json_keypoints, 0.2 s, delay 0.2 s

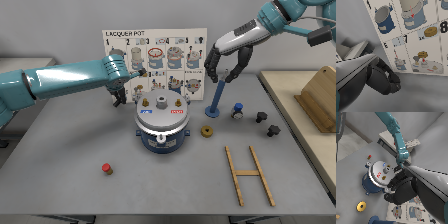R 502 -143 1032, 0 0 -100, 18 98 0, 18, tips 15 30 124, 21 63 125, 4 63 125. L 625 195 831, 2 -7 -100, -70 -71 4, 16, tips 15 -25 124, 14 -69 125, 6 -44 64. Base. Head 0 50. Camera 177 0 1282, 64 0 -77, 0 -100 0
{"right": {"points": [502.4, -143.6, 1152.4, 499.1, -162.0, 1032.4, 505.8, -125.0, 1032.4], "thumb": [14.7, 30.3, 124.2], "index": [20.6, 62.7, 125.4], "middle": [4.2, 63.2, 125.2]}, "left": {"points": [623.1, 203.7, 950.5, 612.2, 182.3, 831.5, 637.8, 208.4, 830.1], "thumb": [15.2, -25.1, 124.1], "index": [14.5, -69.1, 124.9], "middle": [6.4, -44.2, 64.0]}, "base": [0.0, 0.0, 0.000], "head": [-0.002, 0.873]}

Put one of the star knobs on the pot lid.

{"right": {"points": [502.2, -143.2, 1152.6, 499.0, -161.7, 1032.6, 505.7, -124.7, 1032.6], "thumb": [14.7, 30.2, 124.2], "index": [20.7, 62.6, 125.4], "middle": [4.2, 62.5, 124.9]}, "left": {"points": [603.0, 241.7, 953.9, 597.0, 200.2, 841.0, 614.8, 212.2, 837.7], "thumb": [16.1, -42.6, 119.7], "index": [17.2, -51.1, 120.0], "middle": [6.4, -44.6, 63.5]}}
